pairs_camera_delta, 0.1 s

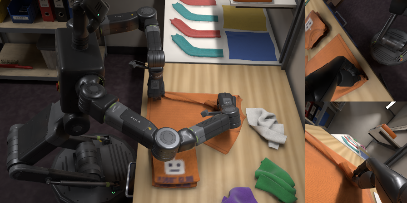R 304 23 1580, 3 31 95, 6 -95 30, 0, tips 14 45 123, 22 53 126, 2 49 125, -12 49 122, -28 52 110. L 0 -36 1641, 3 22 98, 4 -98 22, 0, tips 15 -41 125, 21 -54 127, 4 -51 126, -13 -50 122, -28 -52 110. Base. Camera 2009, 0 -68 -74

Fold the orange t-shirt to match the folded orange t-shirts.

R: position x=+0 y=-1 z=-1 rotation rx=-0.1 ry=+0.0 rz=+0.0 grip=+27 thumb thumb_x=+1 thumb_y=-24 thumb_z=+2 index index_x=-1 index_y=+15 index_z=-1 middle middle_x=+2 middle_y=+21 middle_z=+0 ring ring_x=-2 ring_y=+24 ring_z=+2 little little_x=+0 little_y=+21 little_z=+0 | L: position x=+0 y=-1 z=-2 grip=+26 thumb thumb_x=+0 thumb_y=+19 thumb_z=+0 index index_x=+0 index_y=-17 index_z=+0 middle middle_x=+0 middle_y=-17 middle_z=+0 ring ring_x=+0 ring_y=-21 ring_z=+0 little little_x=+0 little_y=-22 little_z=+0 | base forward=+0 left=+0 turn_left=+0.0
